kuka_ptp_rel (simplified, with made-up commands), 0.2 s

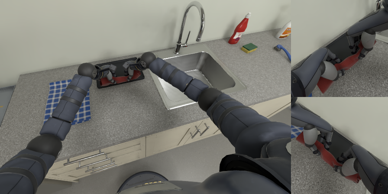R joints 51 19 -52 70 47 -51 23, 676 -46 62, 0 27 -96, 95 31 8, 3, tips 16 32 125, 21 52 126, 4 48 126, -13 47 122, -28 50 109. L joints 42 9 -36 72 30 -59 23, 673 30 63, 2 -27 -96, -97 21 -8, 6, tips 16 -31 124, 22 -54 127, 4 -49 125, -13 -46 121, -28 -90 109. Torso joints 825. Base. Head -14 54. Camera 122 -17 616, 57 -14 -81, -24 -97 0

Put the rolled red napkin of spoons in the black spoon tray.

R: PTP_REL {A1 3.20, A2 -4.78, A3 0.31, A4 -12.26, A5 3.83, A6 3.78, A7 -7.32}
R: GRIP(0.0)
R: SET_thumb({thumb_x 0.0, thumb_y 0.2, thumb_z -1.0})
L: PTP_REL {A1 4.14, A2 -2.72, A3 0.29, A4 -11.35, A5 2.55, A6 5.13, A7 -4.85}
L: GRIP(0.0)
